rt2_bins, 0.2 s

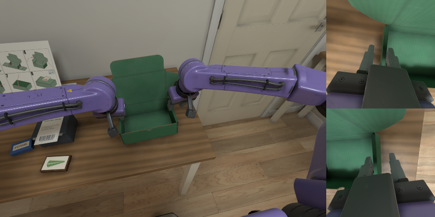R 524 -151 104, 32 11 -94, 14 -99 -7, 39. L 519 84 97, 37 -1 -93, -7 -100 -1, 30. Base. Camera 126 -16 570, 64 -13 -76, -21 -98 0

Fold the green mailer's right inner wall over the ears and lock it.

0 129 131 122 129 124 127 159 129 131 123 129 126 127 184 128 128 128
